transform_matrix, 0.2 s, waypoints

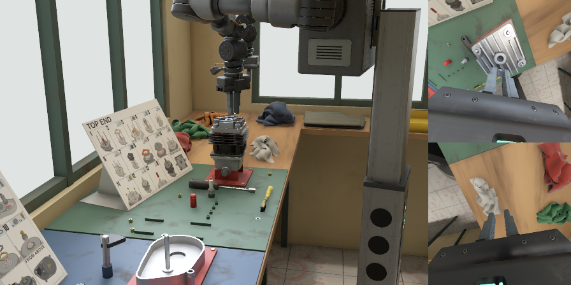R 489 -311 1088, 0 0 -100, 98 18 0, 20. L 405 -2 1057, 0 0 -100, -49 -87 0, 14. Base. Camera -261 1545 1435, 41 -87 -28, -90 -43 -1
right matrix: -0.176 0.984 0.000 0.489 0.984 0.176 -0.003 -0.311 -0.003 0.000 -1.000 1.088; gripper: 0.020
left matrix: 0.871 -0.491 -0.002 0.405 -0.491 -0.871 -0.001 -0.002 -0.001 0.002 -1.000 1.057; gripper: 0.014
base: 0.000 0.000 0.000

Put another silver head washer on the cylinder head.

right matrix: -0.176 0.984 0.000 0.489 0.984 0.176 -0.003 -0.310 -0.003 0.000 -1.000 1.088
left matrix: 0.810 -0.587 -0.003 0.398 -0.587 -0.810 -0.001 -0.043 -0.002 0.002 -1.000 1.062; gripper: 0.012
